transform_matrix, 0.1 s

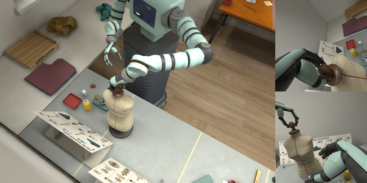R 383 105 402, 3 83 -56, 100 -4 0, 50, tips 13 8 105, 17 71 105, 3 70 105. L 522 294 483, -1 1 -100, -79 61 1, 23, tips 13 -22 104, 21 -58 105, 5 -56 104. Base. Camera 817 707 1263, -38 -37 -85, -73 68 3
right matrix: 0.019 0.999 0.030 0.383 0.557 -0.036 0.830 0.105 0.830 0.001 -0.557 0.402; gripper: 0.050; thumb: 0.013 0.008 0.105; index: 0.017 0.071 0.105; middle: 0.003 0.070 0.105
left matrix: -0.611 -0.792 -0.008 0.522 -0.792 0.610 0.013 0.294 -0.005 0.014 -1.000 0.483; gripper: 0.023; thumb: 0.013 -0.022 0.104; index: 0.021 -0.058 0.105; middle: 0.005 -0.056 0.104
base: 0.000 0.000 0.000

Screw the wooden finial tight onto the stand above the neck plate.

right matrix: 0.018 0.999 0.031 0.382 0.557 -0.036 0.830 0.105 0.830 0.002 -0.557 0.402; index: 0.018 0.070 0.105
left matrix: -0.900 -0.436 -0.009 0.522 -0.436 0.900 0.008 0.294 0.005 0.011 -1.000 0.482; gripper: 0.008; thumb: 0.013 -0.039 0.099; index: 0.019 -0.046 0.101; middle: 0.005 -0.048 0.101
